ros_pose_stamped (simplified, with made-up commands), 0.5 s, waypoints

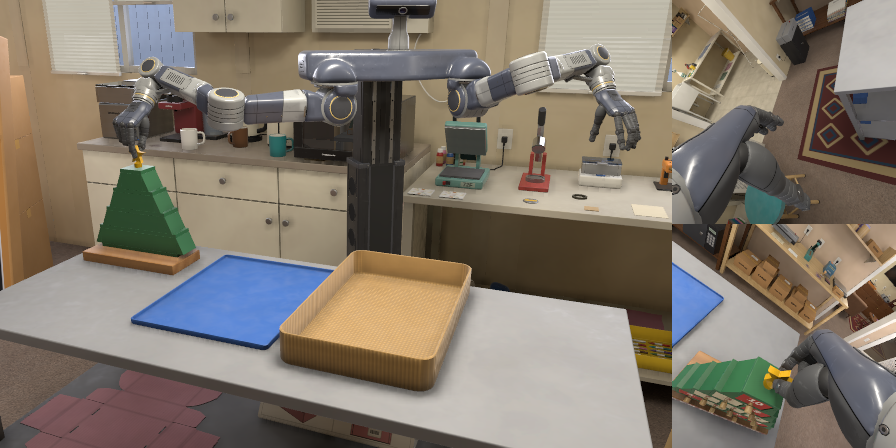R -39 -735 304, 4 -3 -100, 75 -66 5, 0, tips 15 38 124, 16 56 125, 7 45 63, -10 43 56, -22 42 51. L 366 472 336, 0 0 -100, -100 0 0, 96, tips 15 12 123, 21 -106 124, 4 -106 125, -13 -107 122, -28 -104 102. Base. Camera 1631 -737 629, -90 31 -32, 32 95 0
right_pose: {position: {x: -0.0389, y: -0.7347, z: 0.3036}, orientation: {x: 0.912, y: 0.410, z: 0.013, w: 0.022}}
right_gripper: {position: 0.0000}
right_thumb: {thumb_x: 0.0154, thumb_y: 0.0383, thumb_z: 0.1236}
right_index: {index_x: 0.0160, index_y: 0.0564, index_z: 0.1254}
right_middle: {middle_x: 0.0067, middle_y: 0.0447, middle_z: 0.0628}
right_ring: {ring_x: -0.0100, ring_y: 0.0432, ring_z: 0.0561}
right_little: {little_x: -0.0220, little_y: 0.0421, little_z: 0.0512}
left_pose: {position: {x: 0.3656, y: 0.4716, z: 0.3355}, orientation: {x: -0.707, y: 0.707, z: 0.001, w: 0.000}}
left_gripper: {position: 0.0960}
left_thumb: {thumb_x: 0.0151, thumb_y: 0.0120, thumb_z: 0.1231}
left_index: {index_x: 0.0211, index_y: -0.1057, index_z: 0.1242}
left_middle: {middle_x: 0.0040, middle_y: -0.1062, middle_z: 0.1253}
left_ring: {ring_x: -0.0125, ring_y: -0.1069, ring_z: 0.1215}
left_little: {little_x: -0.0281, little_y: -0.1044, little_z: 0.1022}
base: {forward: 0.0000, left: 0.0000, turn_left: 0.000}

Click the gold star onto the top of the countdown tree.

right_pose: {position: {x: -0.0391, y: -0.7344, z: 0.3084}, orientation: {x: 0.912, y: 0.410, z: 0.013, w: 0.020}}
right_thumb: {thumb_x: 0.0174, thumb_y: 0.0478, thumb_z: 0.1208}
right_index: {index_x: 0.0184, index_y: 0.0448, index_z: 0.1210}
right_middle: {middle_x: 0.0066, middle_y: 0.0447, middle_z: 0.0626}
right_ring: {ring_x: -0.0101, ring_y: 0.0434, ring_z: 0.0557}
right_little: {little_x: -0.0220, little_y: 0.0421, little_z: 0.0502}
left_pose: {position: {x: 0.3658, y: 0.4713, z: 0.3360}, orientation: {x: -0.707, y: 0.707, z: 0.001, w: 0.001}}
